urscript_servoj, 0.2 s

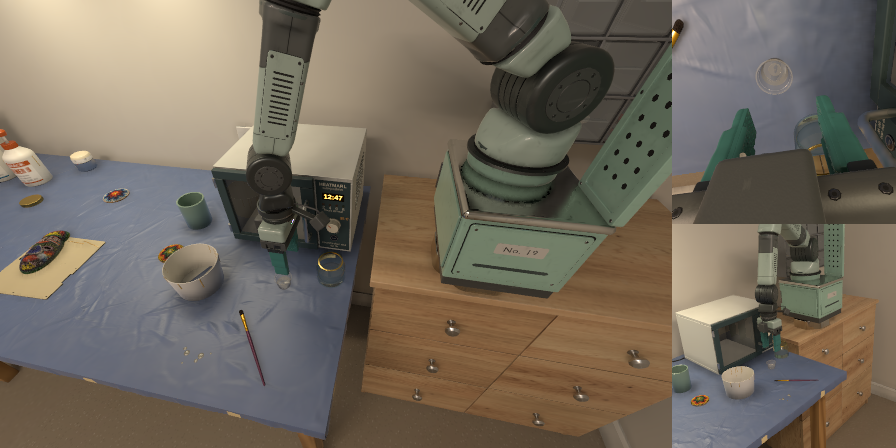R joints -18 52 1 112 -3 16 22, 413 112 93, 0 0 -100, 0 -100 0, 57. Camera 224 492 556, 15 -73 -67, -98 -19 -1
servoj([-0.3178, 0.9039, 0.0173, 1.9543, -0.0493, 0.2858, 0.3771])
rq_move(100)

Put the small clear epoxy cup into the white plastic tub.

servoj([-0.3206, 0.9544, 0.0158, 1.9108, -0.0485, 0.2792, 0.3778])
rq_move(109)
